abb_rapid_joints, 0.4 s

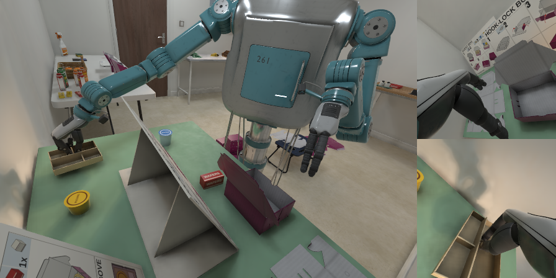R joints 36 41 -27 51 29 -44 34, 553 -531 44, 2 0 -100, 85 -53 1, 0, tips 14 38 125, 17 51 125, 7 44 67. L joints 12 15 -23 137 1 -100 21, 401 165 212, 9 5 -99, -99 11 -8, 96, tips 15 12 123, 21 -106 124, 4 -106 125. Torso joints 402. Base. Camera 860 74 465, -80 -31 -51, -42 90 10
T_ROB_R: MoveAbsJ [36.3,40.8,-26.9,51.1,28.5,-43.8,34.3], vmax, fine, tool0;
T_ROB_R: g_MoveTo 0.0;
T_ROB_R: Set_thumb [14.4,37.5,124.9];
T_ROB_R: Set_index [16.7,50.9,125.5];
T_ROB_R: Set_middle [6.6,44.0,67.0];
T_ROB_L: MoveAbsJ [12.3,15.2,-22.8,136.9,0.7,-100.2,20.6], vmax, fine, tool0;
T_ROB_L: g_MoveTo 96.0;
T_ROB_L: Set_thumb [15.2,12.0,123.1];
T_ROB_L: Set_index [21.2,-105.7,124.2];
T_ROB_L: Set_middle [4.1,-106.2,125.3];
Set_torso [401.7];
Set_base [0.0,0.0,0.0];

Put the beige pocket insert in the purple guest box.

T_ROB_R: MoveAbsJ [36.9,52.2,-27.1,68.1,44.2,-54.3,23.2], vmax, fine, tool0;
T_ROB_R: Set_thumb [15.1,44.7,122.8];
T_ROB_R: Set_index [17.5,44.8,123.7];
T_ROB_R: Set_middle [6.6,43.9,67.5];
T_ROB_L: MoveAbsJ [12.3,15.2,-22.8,136.9,0.7,-100.1,20.6], vmax, fine, tool0;
Set_base [-0.1,0.4,0.0];
